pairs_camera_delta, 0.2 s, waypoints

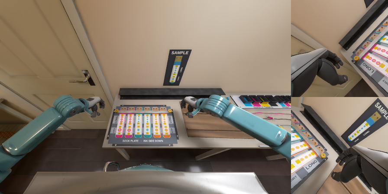R 243 80 592, 0 63 77, -14 -77 63, 34, tips 15 23 124, 24 71 125, 6 72 125. L -277 80 593, -1 63 77, -10 77 -63, 34, tips 15 -22 124, 24 -71 125, 6 -71 125. Base. Head 0 50. Camera 628, 0 -64 -77

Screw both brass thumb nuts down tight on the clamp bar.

R: position x=+10 y=+1 z=-11 rotation rx=-0.8 ry=-1.2 rz=-1.5 grip=-1 thumb thumb_x=+0 thumb_y=+0 thumb_z=+0 index index_x=+0 index_y=-1 index_z=+0 middle middle_x=+0 middle_y=+0 middle_z=+0 | L: position x=-9 y=+0 z=-11 rotation rx=-0.9 ry=+3.0 rz=+2.9 thumb thumb_x=+0 thumb_y=+0 thumb_z=+0 index index_x=+0 index_y=+0 index_z=+0 middle middle_x=+0 middle_y=+0 middle_z=+0 | head pan=-0.1 tilt=-0.1
